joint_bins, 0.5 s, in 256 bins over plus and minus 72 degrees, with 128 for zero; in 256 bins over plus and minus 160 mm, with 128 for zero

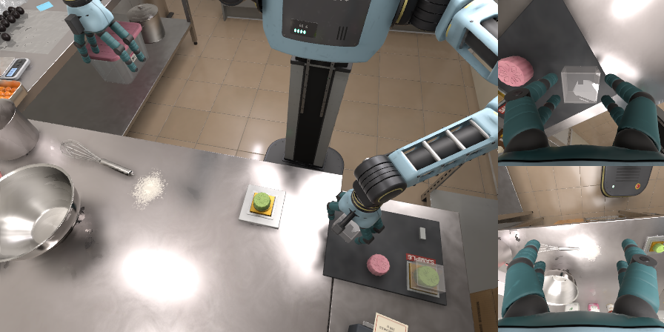R joints 18 116 -5 105 118 -97 -78, 360 -447 1168, 0 0 -100, 0 100 0, 112, tips 19 -66 131, 19 66 131, -19 66 131, -19 -66 131. L joints 90 42 -107 94 -91 73 -68, 493 181 901, 0 0 -100, -51 -86 0, 65, tips 19 41 131, 19 -41 131, -19 -40 131, -19 41 131. Torso joints 728. Base. Camera 788 69 1574, -48 -22 -85, -32 95 -7

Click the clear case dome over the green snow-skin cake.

128 128 128 128 128 128 128 255 128 128 128 128 128 128 128 128 128 128 128 128 127 128 128 128 127 127 128 136 128 124 128 128 132 128 128 132 128 128 124 128 128 128 128 128
